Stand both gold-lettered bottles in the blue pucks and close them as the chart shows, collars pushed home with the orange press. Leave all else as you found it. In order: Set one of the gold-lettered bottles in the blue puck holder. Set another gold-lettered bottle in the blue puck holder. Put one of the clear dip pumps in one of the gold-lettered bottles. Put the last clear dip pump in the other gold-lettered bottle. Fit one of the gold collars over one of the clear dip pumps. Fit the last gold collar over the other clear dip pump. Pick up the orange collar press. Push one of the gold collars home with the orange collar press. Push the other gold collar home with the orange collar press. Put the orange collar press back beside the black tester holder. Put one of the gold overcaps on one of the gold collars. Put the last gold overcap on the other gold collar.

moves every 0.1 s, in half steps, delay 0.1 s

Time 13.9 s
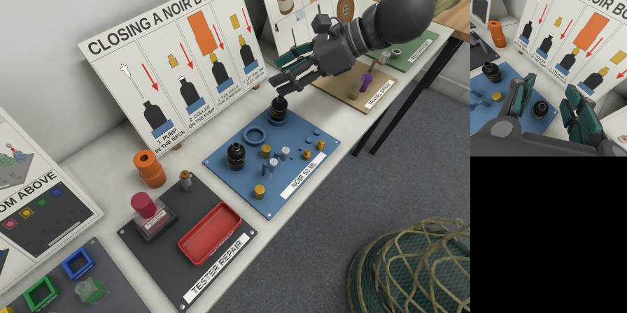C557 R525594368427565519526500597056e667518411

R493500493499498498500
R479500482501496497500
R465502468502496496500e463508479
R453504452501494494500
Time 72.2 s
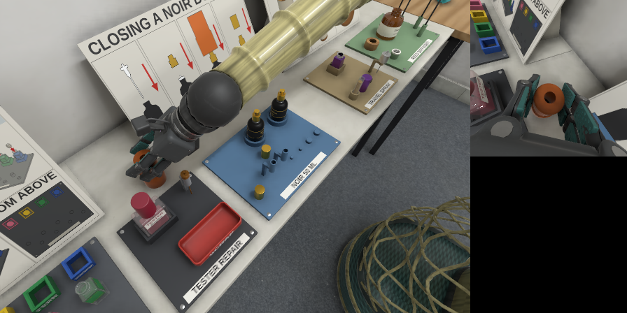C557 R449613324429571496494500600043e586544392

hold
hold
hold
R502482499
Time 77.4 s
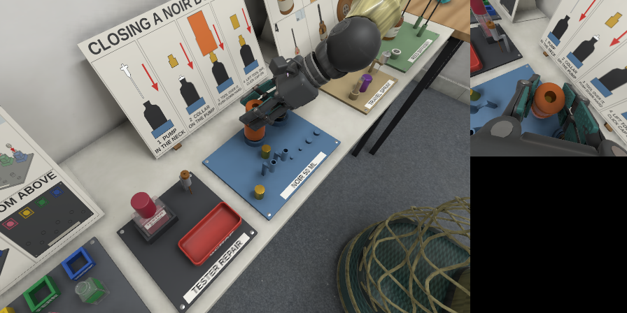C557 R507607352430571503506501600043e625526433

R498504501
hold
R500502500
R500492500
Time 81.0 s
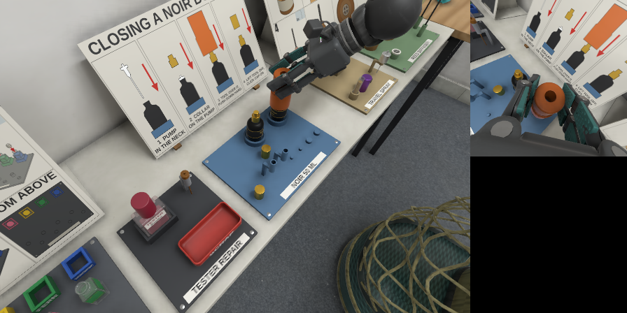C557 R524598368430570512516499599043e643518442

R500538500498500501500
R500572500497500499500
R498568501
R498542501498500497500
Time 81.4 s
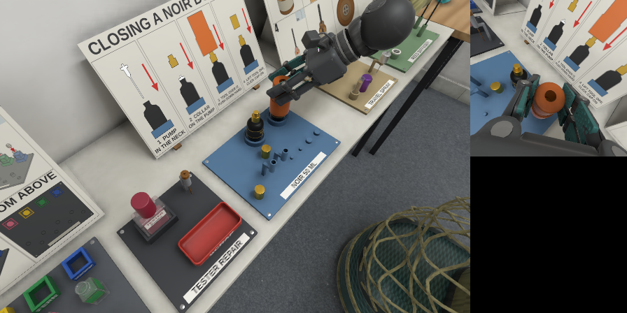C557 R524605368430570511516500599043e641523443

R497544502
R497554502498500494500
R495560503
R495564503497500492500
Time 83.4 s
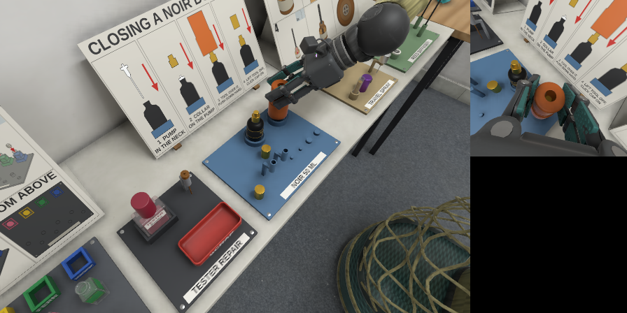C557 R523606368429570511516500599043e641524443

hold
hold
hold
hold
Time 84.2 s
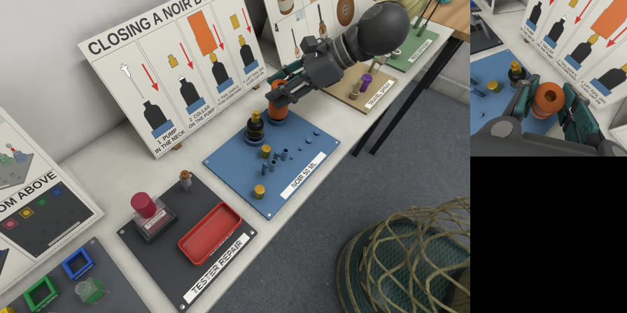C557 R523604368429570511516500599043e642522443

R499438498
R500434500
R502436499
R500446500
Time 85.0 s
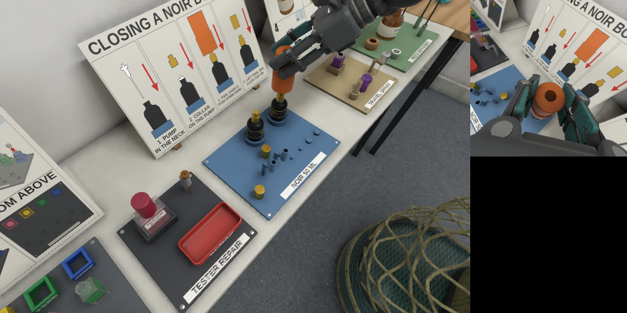C557 R523584368429570511516501599043e649511440

hold
hold
R501512497501500502500
R504526495502500503500
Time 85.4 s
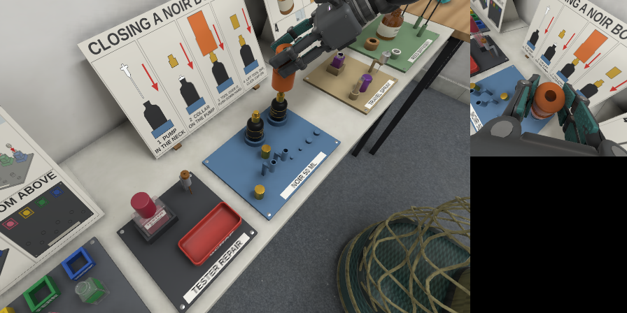C557 R523583368429569511516500599043e649511440

R503538498502500503500
R502544499
R502544499
R500540500
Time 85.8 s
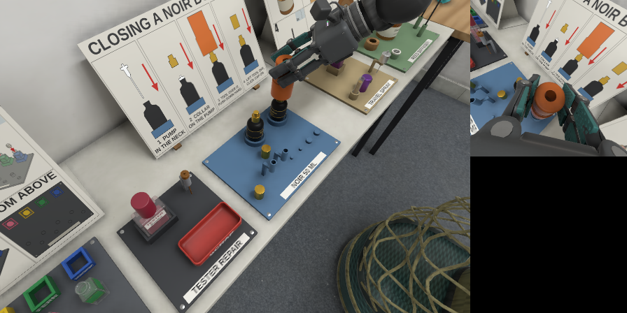C557 R524591367428568512516500599043e646514441

R500534500
R500530500
R502530499
R502534499e487530509
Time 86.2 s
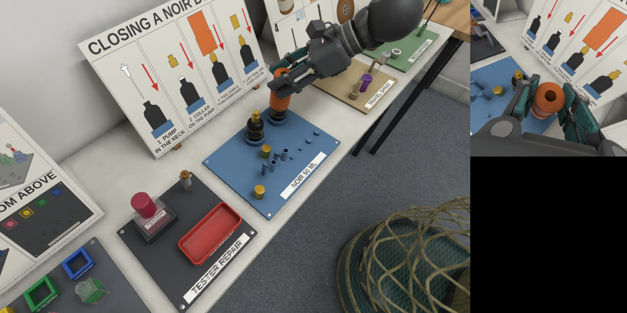C557 R524600367428568512516500599043e643520442

R500530500e489528509
R500526500e492518505
R501524497
R499522498499500498500
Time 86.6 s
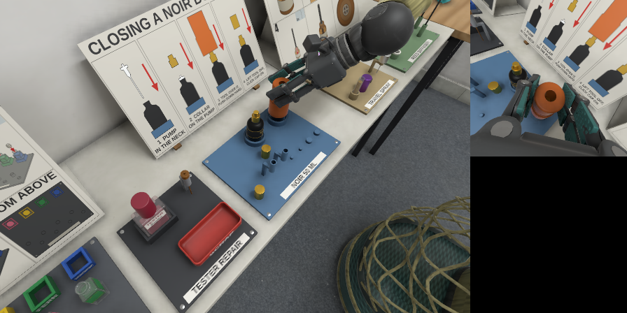C557 R524606368428568512516500599043e641524444

R498524501
R497534502498500497500
R497542502497500495500
R497550502
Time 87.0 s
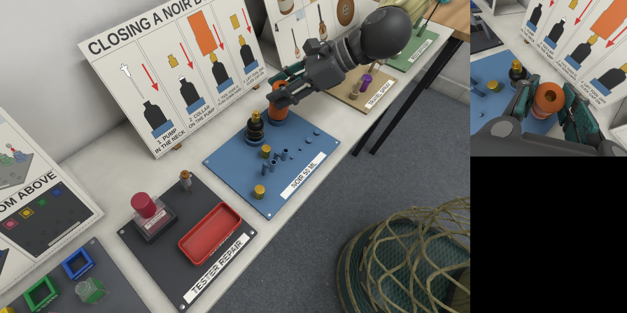C557 R524607368427568511516500599043e641525444

R495558503496500493500
R493568504
R494504502500500500500
hold
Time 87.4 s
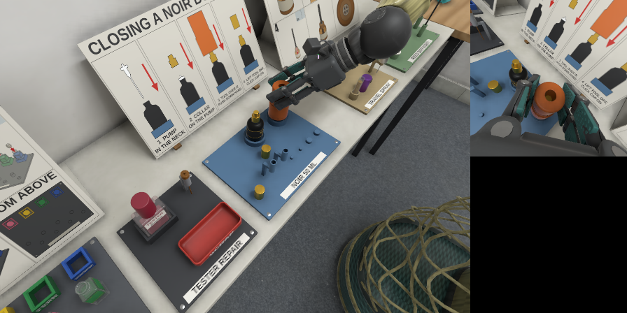C557 R524607368427568511516501599043e641525444

R494504502
hold
hold
R498488501
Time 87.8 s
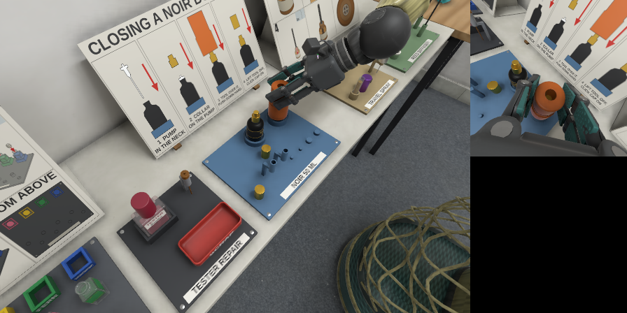C557 R523607368427568511516501599043e641525444

R498468501
R499442498
R501424497
R500422500
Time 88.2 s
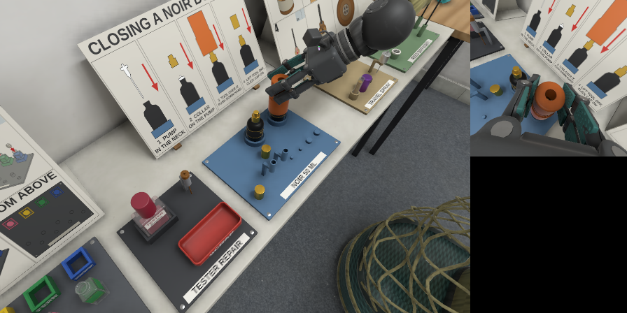C557 R523600368427568511516501599043e643521443

R497430499
R485450491500498500500
R468470480
R445488466500496500500
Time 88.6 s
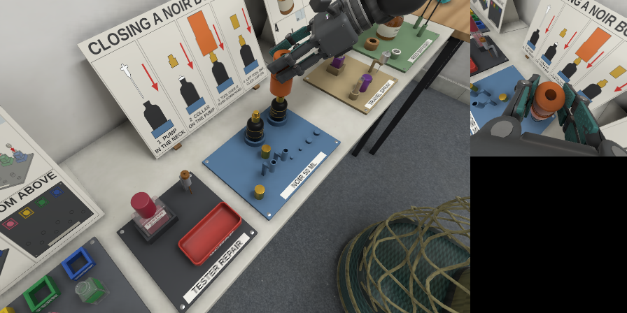C557 R522586367427568510515501599043e647512441

R426498455500494500500
R414500448500492500500
R410498444501490502500e420514454
R407498443501492502500e421518451
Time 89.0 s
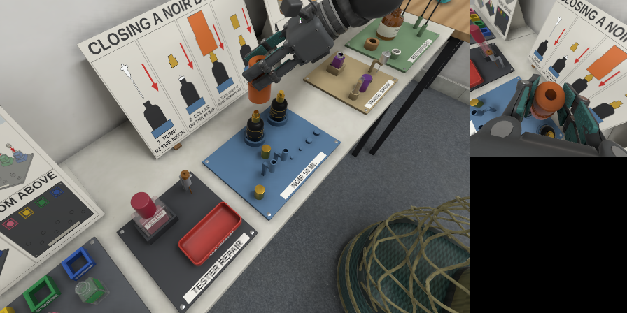C557 R507584358428569507511501599043e634512432

R408502445501492502500
R407502443501492502500
R407498443501490502500
R407498443501492502500
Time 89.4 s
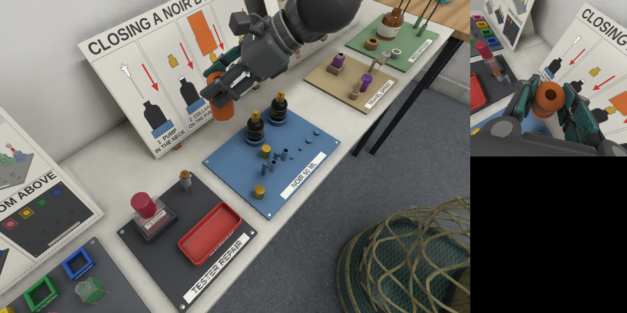C557 R484584345427569503504500600043e613516417

R407498443499492503500
R407500443499492503500
R411504446501492502500
R421524451501492502500
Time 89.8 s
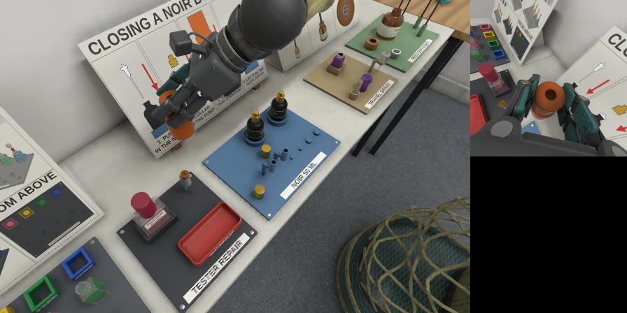C557 R466584334427569499498500600043e602521406

R434546459499494503500
R451572472
R468590483
R482590490
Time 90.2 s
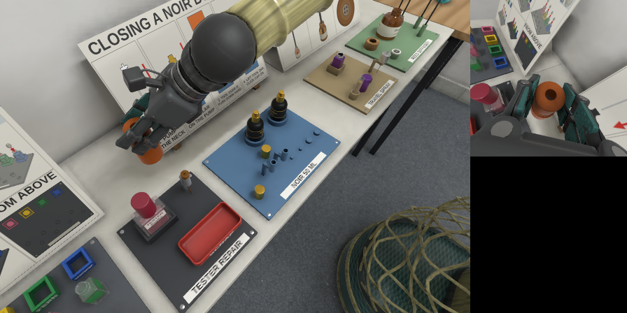C557 R451594325427568496494500600043e590532394

R491576494500500500500
R497558499
R500542500
R503526501
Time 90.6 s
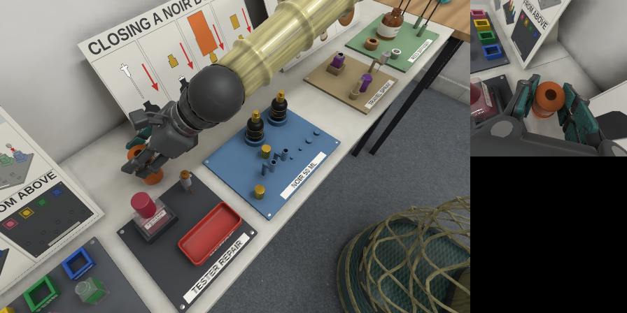C557 R448611323427568496494500600043e586542392

R502516499
hold
hold
R500508500499500498529
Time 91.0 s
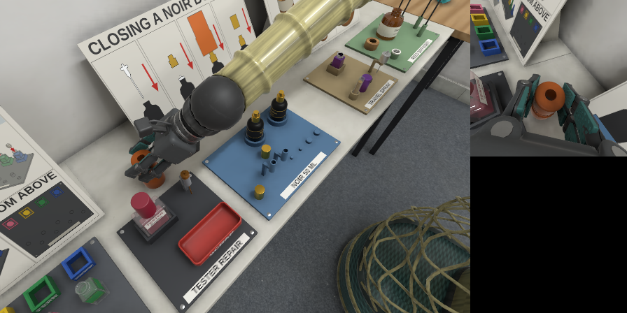C557 R448614323427568496494500600043e586542392

hold
hold
R500500500
hold
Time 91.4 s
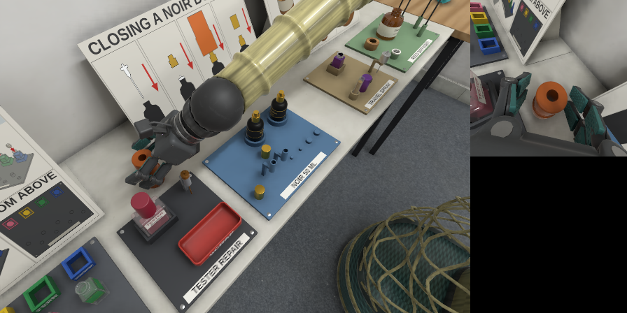C557 R448615323427568496494500600072e586543392

hold
hold
R500484500
R500468500
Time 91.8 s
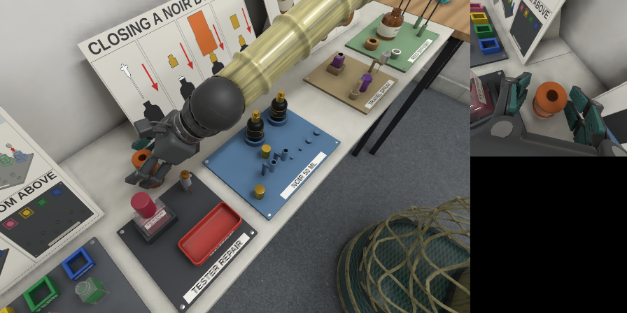C557 R448615323427568496494500600072e586543392

R500452500
R502446499
R504442500
R509444499500500500497
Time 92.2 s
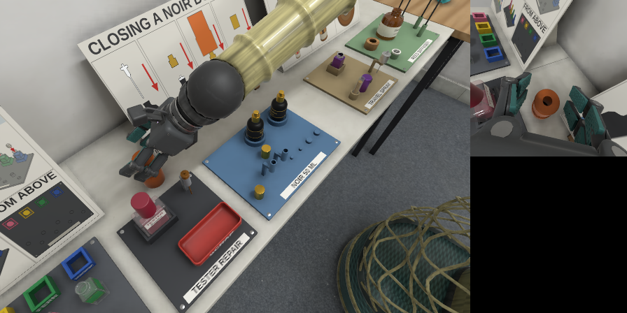C557 R448606323427568496494500600072e587538392

R521460496500504500500
R533476493500508500491
R556490488501512502500
R574496486501516502492
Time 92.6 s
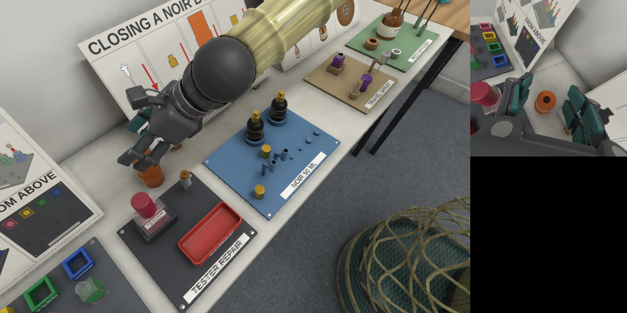C557 R453597322427568498497500600062e590531393

R589500483500520500500
R595500482500524500492
R600502481502524499500
R600502481502524499492
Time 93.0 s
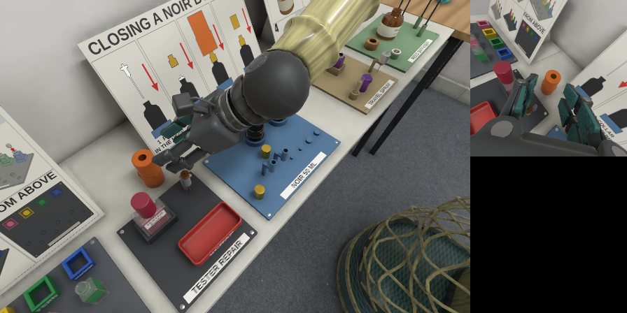C557 R474596319426567510514500599045e597519395

R600502481500524500500
R597504481500522500493
R590516481502520499500
R577534484502518499500
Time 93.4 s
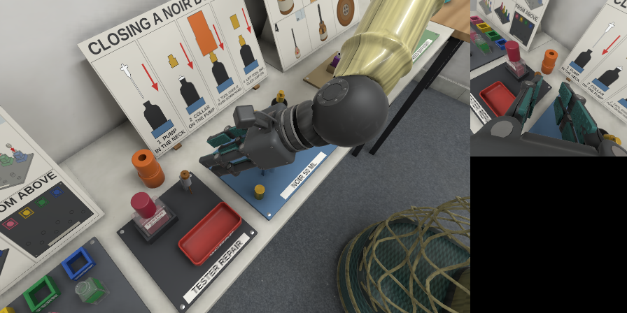C557 R495596315428566522530501596030e600512393

R559556488502512499500
R542570492502506499500
R526562495
R512544497500502500500
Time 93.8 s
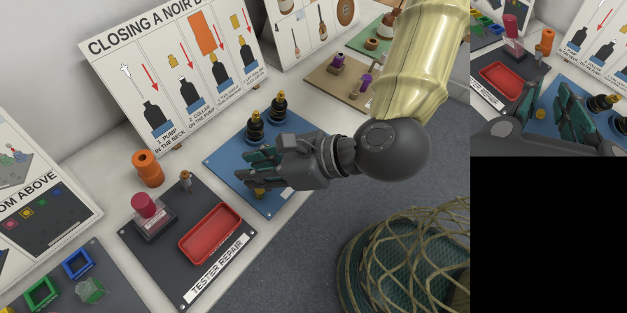C557 R507609312430566528536500593030e596515390

R508528497
R503516498
hold
hold
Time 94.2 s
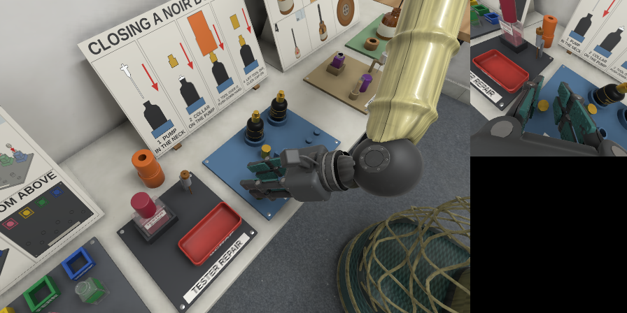C557 R508614312430566528537500593030e595517390

hold
hold
R502500499
hold
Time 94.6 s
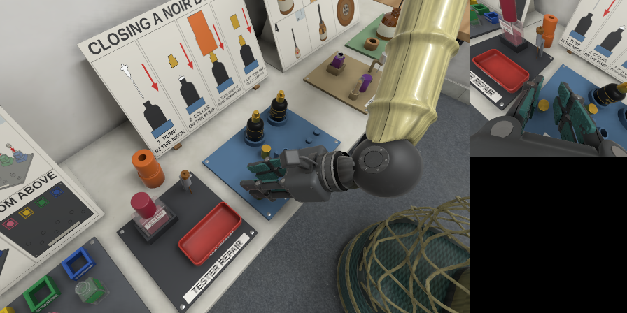C557 R508614312430566528537500593030e595517390

hold
hold
R502512499
R502524499
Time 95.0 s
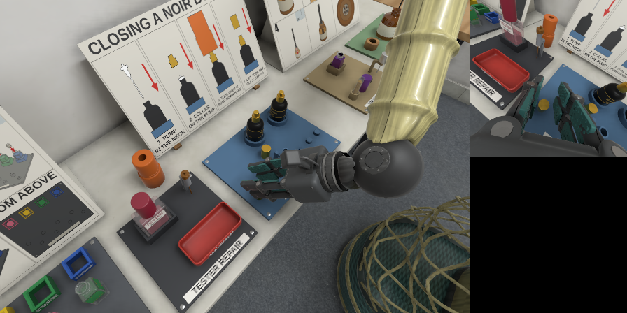C557 R508614312430566528537500593030e595518390

R502530499
R502526499
R502520499
R500512500
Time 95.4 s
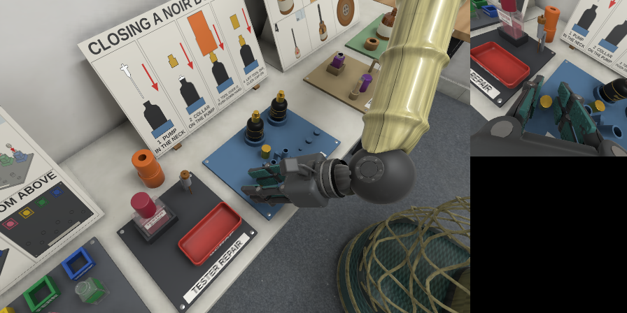C557 R509619312430566528537500593030e593520389

hold
hold
R502498499500500500480
hold
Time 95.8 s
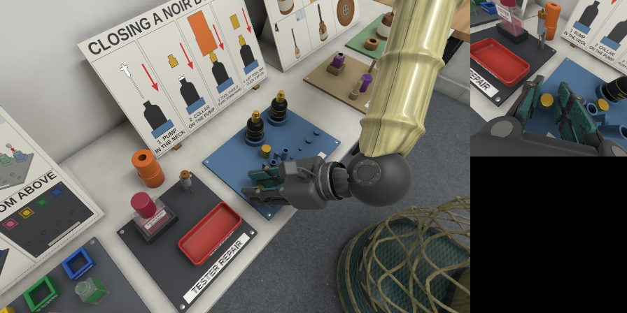C557 R509621312430566528537500593030e592521389

hold
hold
hold
hold
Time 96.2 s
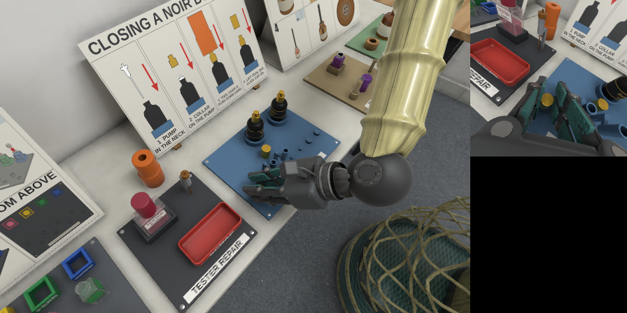C557 R509621312430566528537500593021e592521389

R500484500
R500466500
R500444500
R500428500
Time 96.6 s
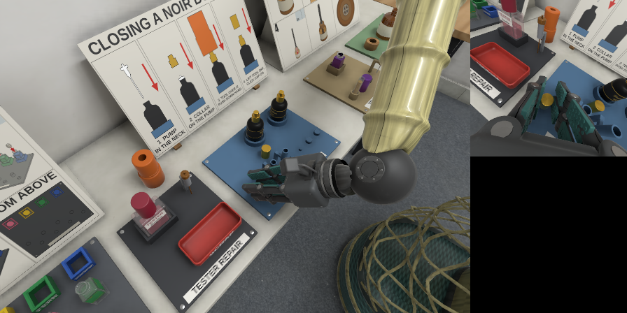C557 R509616312430566528537500593021e595517390

R499418503
R501418509
R507438529
R511462550
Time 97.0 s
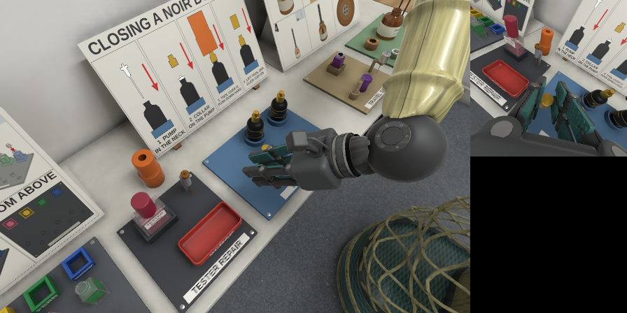C557 R509601312430566528537500593021e600510392

R514482574500498500500
R518494591
R520498599
R523500602
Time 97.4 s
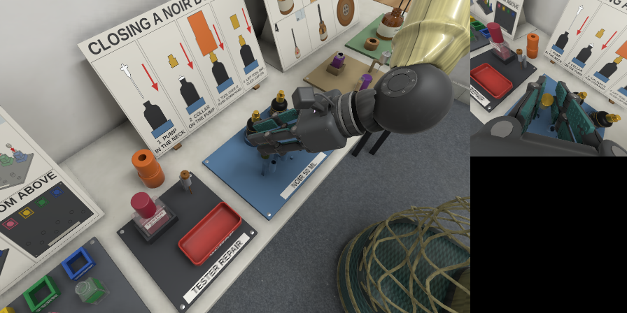C557 R512595327430566527536500593021e610507405

R521500600500498500500
R519500600
R519502597
R518500588
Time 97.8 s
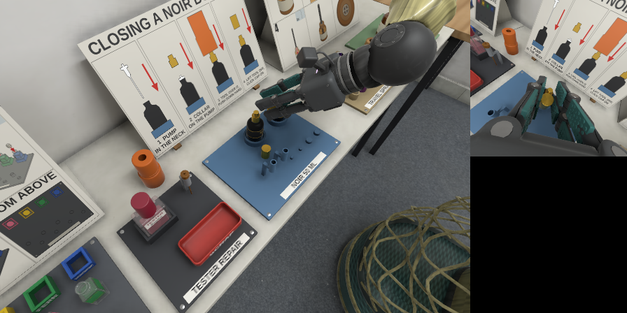C557 R517595349429566526535500594021e624509421

R514500567
R510498548502500499500
R504500528
R502500515
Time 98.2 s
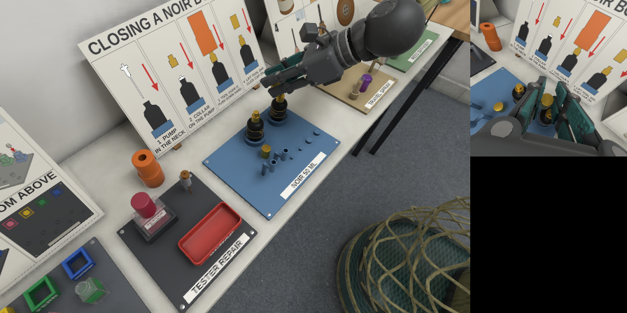C557 R520595366429566527535500594021e635510432

R502500506500500500500
hold
hold
hold
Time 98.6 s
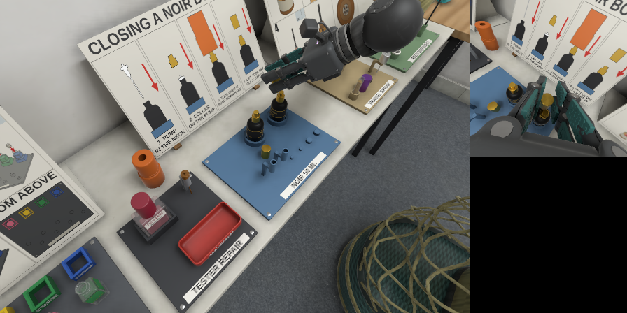C557 R520596367430566526535500594021e636510433

hold
R502500499498500497500
R504500500496500490500
R507502503494500483500
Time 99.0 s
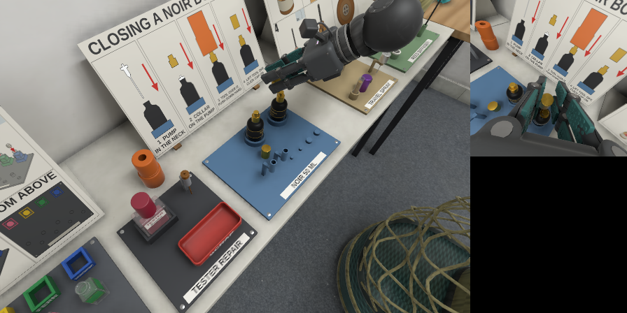C557 R520596367430567526535500594021e636510433

R508504505492498479500
R508504505492498479500
R505504504494500480500
R501508502494500483500
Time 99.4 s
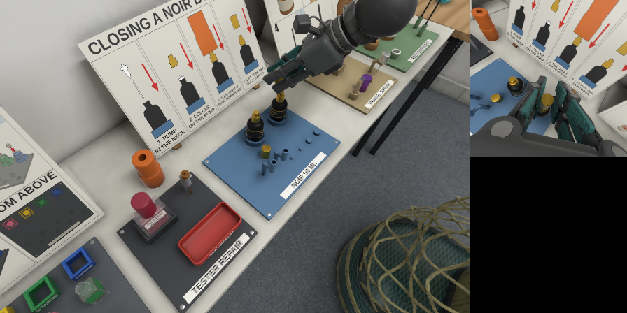C557 R522596368441578521534500594021e638508432

R496512500495500484500
R495514503495500489500
R494510502
R497508499
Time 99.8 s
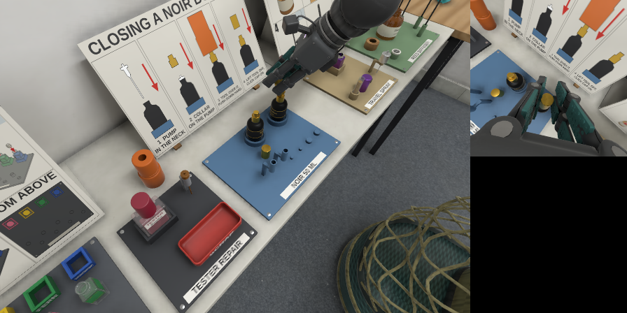C557 R521599369449584519534500594021e636510432

R500506500500498500500
R505504497497486502500
R511502495494474506500
R514500496499474517500
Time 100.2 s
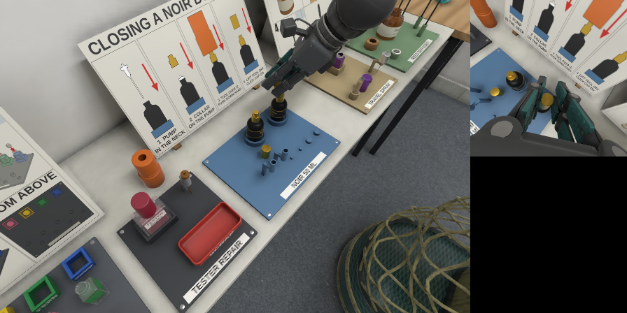C557 R521600368448584515530501595021e637511434

R512500497506480527500
R510502494510486534500
R508502495511486531500
R505504497506476520500
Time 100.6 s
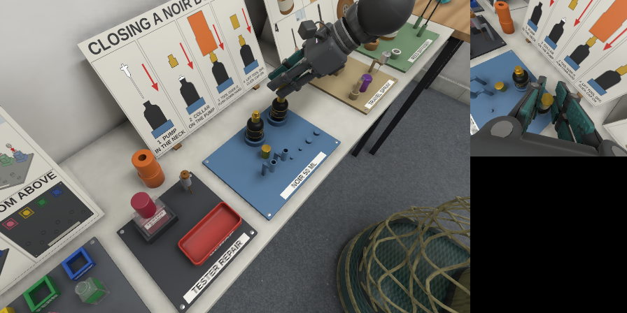C557 R524600367430571509513501599021e645517442

R498506501501470509500
R497506499498478501500
hold
hold
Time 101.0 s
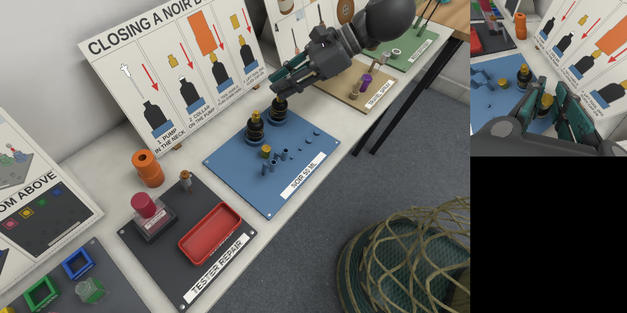C557 R524601367425566498497500600021e649520446

hold
hold
R500506500
R500514500
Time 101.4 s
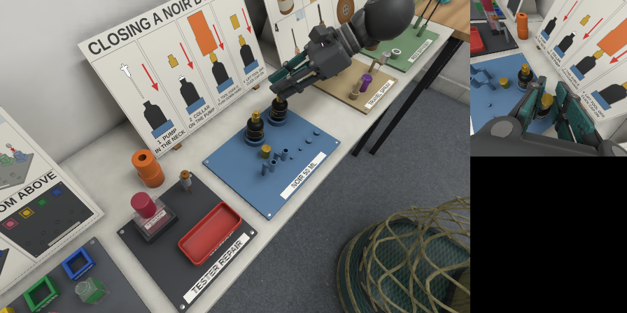C557 R524601367425566497497500600021e649520446

R500520500
R498520501
R498516501499500498500
R498522501
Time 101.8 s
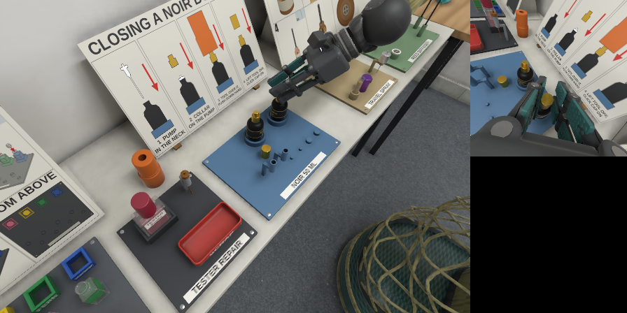C557 R524604367425566497497500600021e648522446

hold
hold
R497514499
R497506499502500499500
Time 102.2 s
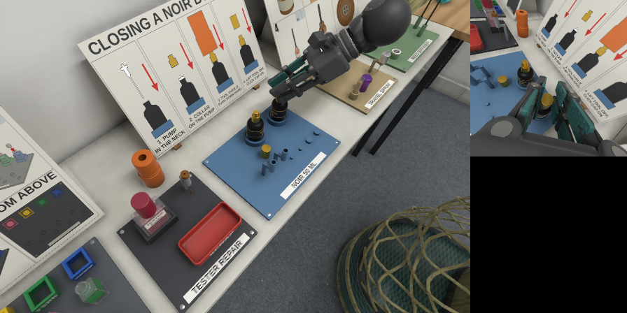C557 R524604367425566497497501600021e648522446

R500500500
R500494500
R500490500
R499488498
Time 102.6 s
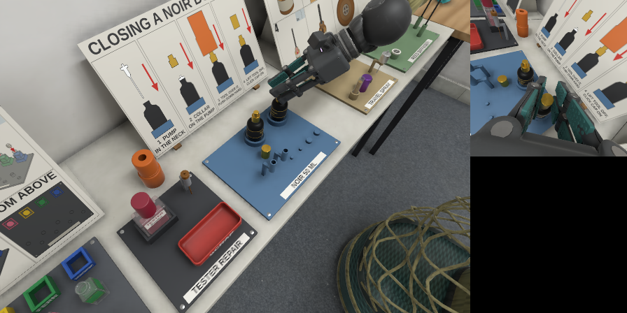C557 R524604367425566497497500600021e648521446

hold
hold
hold
R500504500
